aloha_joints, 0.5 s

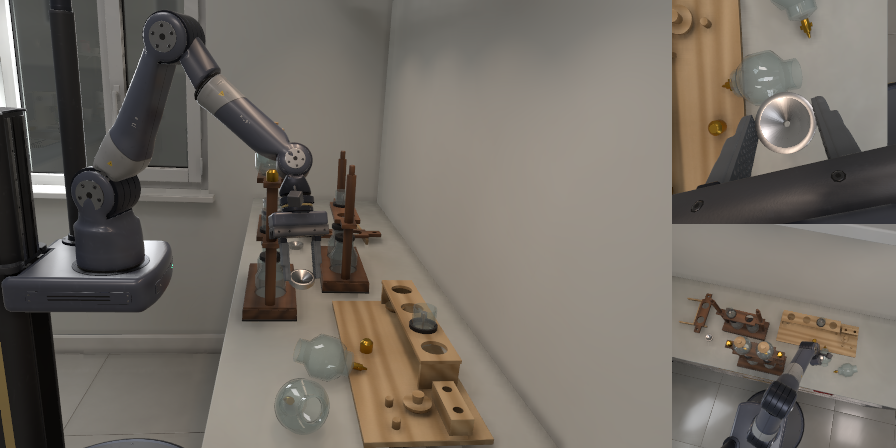R joints 17 33 94 -30 45 -100, 487 -209 1020, 9 -39 -92, -97 -23 0, 50. Torso joints 574. Base. Camera 438 -1151 1399, 11 95 -28, 99 -10 5
[0.291, 0.576, 1.638, -0.518, 0.783, -1.753, 0.45, 0.574, 0.000, 0.000, 0.000]

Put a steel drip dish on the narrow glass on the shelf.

[0.190, 0.535, 1.348, -0.266, 1.142, -1.968, 0.40, 0.574, 0.000, 0.000, 0.000]
